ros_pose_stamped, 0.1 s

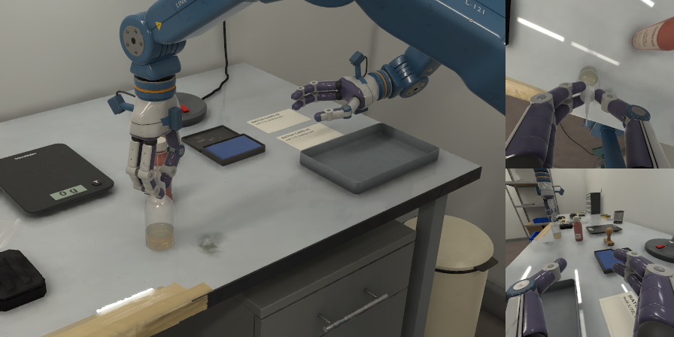R 657 79 848, 21 97 -14, 98 -21 0, 68, tips 0 -43 146, 12 42 146, -12 42 146. L 553 496 861, 0 0 -100, 34 -94 0, 10, tips 0 14 145, 12 -14 146, -12 -14 146. Camera -288 1016 1404, 68 -57 -46, -63 -77 2
right_pose: {position: {x: 0.6574, y: 0.0790, z: 0.8480}, orientation: {x: -0.587, y: -0.475, z: -0.511, w: 0.412}}
right_gripper: {position: 0.0677}
right_thumb: {thumb_x: 0.0000, thumb_y: -0.0430, thumb_z: 0.1456}
right_index: {index_x: 0.0115, index_y: 0.0418, index_z: 0.1463}
right_middle: {middle_x: -0.0115, middle_y: 0.0417, middle_z: 0.1463}
left_pose: {position: {x: 0.5533, y: 0.4956, z: 0.8614}, orientation: {x: -0.985, y: -0.170, z: 0.002, w: 0.001}}
left_gripper: {position: 0.0105}
left_thumb: {thumb_x: 0.0000, thumb_y: 0.0138, thumb_z: 0.1447}
left_index: {index_x: 0.0115, index_y: -0.0136, index_z: 0.1458}
left_middle: {middle_x: -0.0115, middle_y: -0.0139, middle_z: 0.1458}

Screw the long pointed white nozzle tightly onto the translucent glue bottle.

right_pose: {position: {x: 0.6585, y: 0.0797, z: 0.8472}, orientation: {x: -0.588, y: -0.474, z: -0.510, w: 0.411}}
right_gripper: {position: 0.0681}
right_thumb: {thumb_x: 0.0000, thumb_y: -0.0440, thumb_z: 0.1455}
right_index: {index_x: 0.0115, index_y: 0.0421, index_z: 0.1463}
right_middle: {middle_x: -0.0115, middle_y: 0.0416, middle_z: 0.1464}
left_pose: {position: {x: 0.5522, y: 0.4946, z: 0.8562}, orientation: {x: -0.997, y: 0.076, z: 0.002, w: 0.000}}
left_gripper: {position: 0.0006}
left_thumb: {thumb_x: 0.0000, thumb_y: -0.0072, thumb_z: 0.1345}
left_index: {index_x: 0.0115, index_y: 0.0030, index_z: 0.1391}
left_middle: {middle_x: -0.0115, middle_y: 0.0035, middle_z: 0.1385}
